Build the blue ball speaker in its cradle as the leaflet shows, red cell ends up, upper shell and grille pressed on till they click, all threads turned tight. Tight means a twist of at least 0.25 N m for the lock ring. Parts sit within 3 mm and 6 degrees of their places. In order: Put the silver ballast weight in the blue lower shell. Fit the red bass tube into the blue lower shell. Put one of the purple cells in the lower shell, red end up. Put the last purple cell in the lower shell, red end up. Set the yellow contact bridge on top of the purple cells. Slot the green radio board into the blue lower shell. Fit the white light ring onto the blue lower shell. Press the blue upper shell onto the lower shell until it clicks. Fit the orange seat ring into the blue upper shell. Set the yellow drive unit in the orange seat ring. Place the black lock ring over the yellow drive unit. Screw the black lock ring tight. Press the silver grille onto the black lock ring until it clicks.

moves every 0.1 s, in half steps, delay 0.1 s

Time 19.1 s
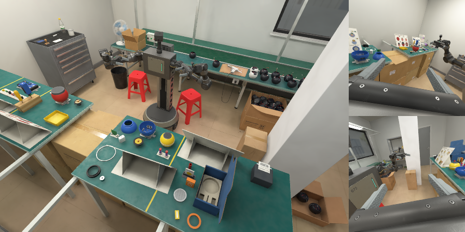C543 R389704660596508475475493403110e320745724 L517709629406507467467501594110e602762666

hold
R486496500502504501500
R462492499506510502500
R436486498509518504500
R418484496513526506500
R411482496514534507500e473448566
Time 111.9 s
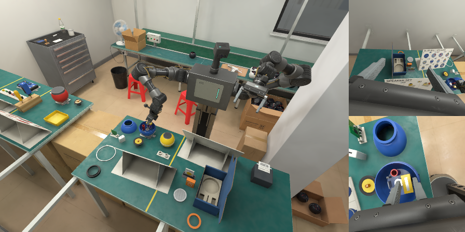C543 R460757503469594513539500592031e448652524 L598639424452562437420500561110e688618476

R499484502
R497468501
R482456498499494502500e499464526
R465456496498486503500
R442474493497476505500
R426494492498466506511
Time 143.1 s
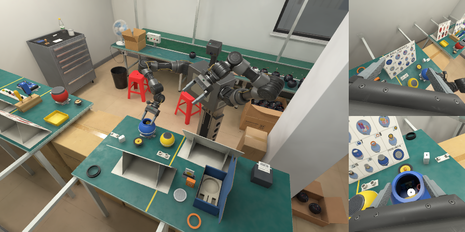C543 R456746494458563435416500554081e445673581 L524639439427562471463500593110e627618438

R499498502
R499492502
R499486502
R502484501
hold
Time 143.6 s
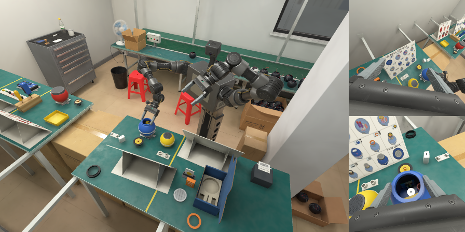C543 R456745494459565436416501554081e445670581 L523639438427562471463500593110e627618438

hold
hold
hold
R500502500
R502506501
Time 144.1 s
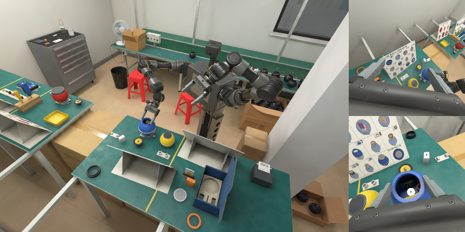C543 R456745494459564436416501554081e445670580 L523639438427562471463500593110e627618438

R502508501
R502506501500500500510
R502502501500500500508
R502500501
hold
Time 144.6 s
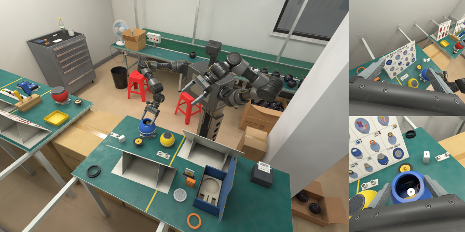C543 R456746494459564435416501554089e445671580 L524639439427562471463500593110e627618438

R499500502
R499488502
R498470503
R493448510500502500500e507450512
R484436523500504500500e506440528
R469434547500506500500e499444555
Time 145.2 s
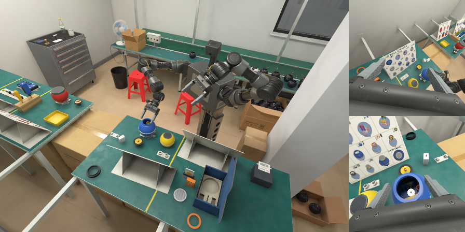C543 R455739495458564436416501555089e446664583 L524639438427562471463500593110e627618438

R453440567501508498500e492458588
R444446580499508497500e493470601
R442448584500508500500e496474610
R443448582500508500500e501480611
R444448580502506501500e505486611
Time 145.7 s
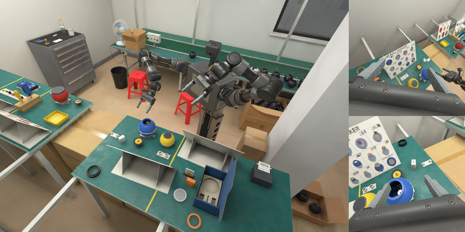C543 R444725512455564438420501560089e445656607 L523639439427562471463500593110e627618438

R447452573e509494605
R455458564501502503500
R465470549
R477482531
R488492514
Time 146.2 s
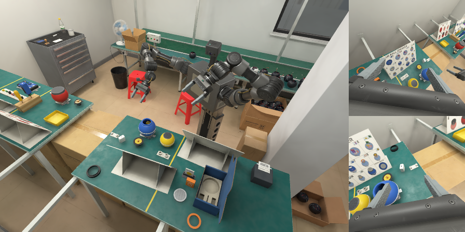C543 R433715527453564439421500562089e447656627 L524639439427562471463500593110e627618438

hold
hold
hold
hold
B500500495
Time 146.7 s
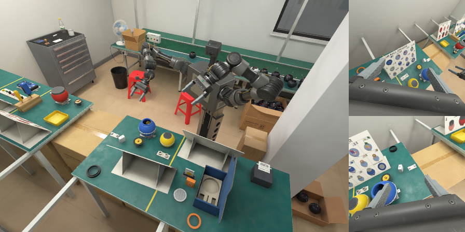C543 R432714528453564440421500562089e447656628 L524639438427562471463500593110e627618438

B500500482
R499500502 B500500463
L496500502 B500500447
R497500508 B500500439
L494498508 B500500438
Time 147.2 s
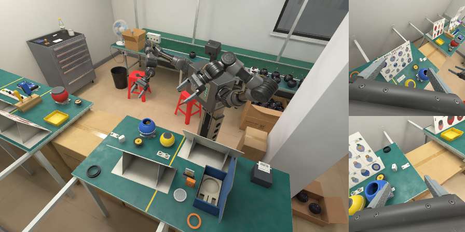C543 R429714546446564446429500571089e457656647 L509639446424562480474500597110e609618433

B500500445
B500500459
R503498495 L507500493 B500500477
R503498492 B505500494
B517500501
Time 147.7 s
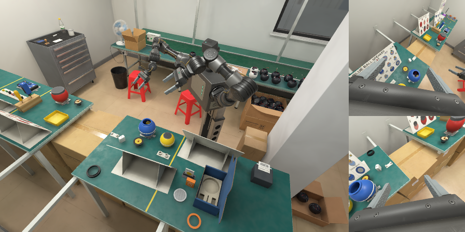C543 R427714571438564454440500580089e468656663 L492639461422562491488500599110e591618432

L497502493 B529500502
B531500501
R485510497 B520500500
R497502501
hold
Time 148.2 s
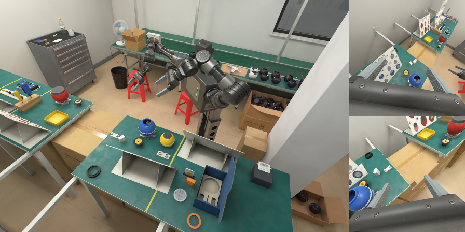C543 R413716565439565454440500580089e457656658 L478641454423563491488500599110e581618428

hold
hold
hold
hold
hold
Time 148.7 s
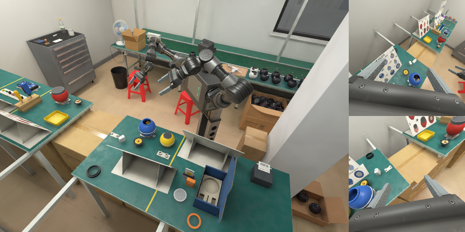C543 R418714566438564454440500580089e457656658 L483638456422561491488500599110e582618428

hold
hold
hold
L502502497
L501520481504500498500
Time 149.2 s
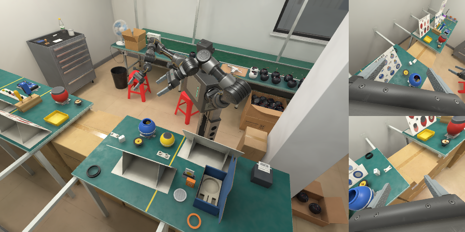C543 R417714566438564454440500580089e457656658 L483639456422561491488500599110e582618428

L507536464509498497500
L524550439514496497500
L536560421517494497500
L541566410518492495500
L538566407517490492500e543570454
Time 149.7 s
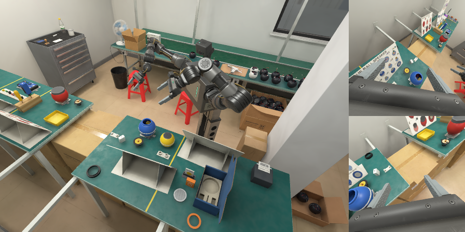C543 R417714566438564454440500580089e457656658 L487649443423564495485491598110e589632416

L532564408517488492500e541564465
L529562409516486491500
L532560408516486491500
L536560406514484490500
L537562405513482492500
